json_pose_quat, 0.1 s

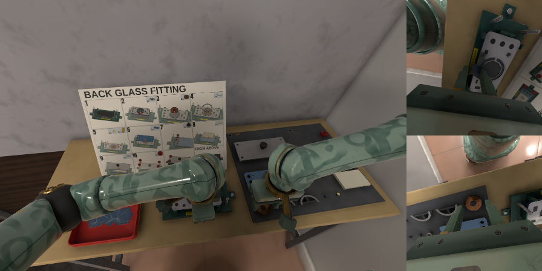R 311 -205 43, 0 0 -100, 1 100 0, 50. L 328 -23 43, 7 0 -100, 100 3 7, 28. Base. Head -7 49. Camera 153 -9 547, 66 -8 -75, -12 -99 0
{"right": {"position": [0.311, -0.205, 0.043], "rotation": [0.002, -0.003, -1.000, 0.000], "gripper": 0.050}, "left": {"position": [0.328, -0.023, 0.043], "rotation": [0.026, 0.695, 0.718, 0.026], "gripper": 0.028}, "base": [0.000, 0.000, 0.000], "head": [-0.119, 0.849]}

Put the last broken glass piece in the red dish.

{"left": {"position": [0.328, -0.016, 0.042], "rotation": [0.024, 0.695, 0.718, 0.025]}}
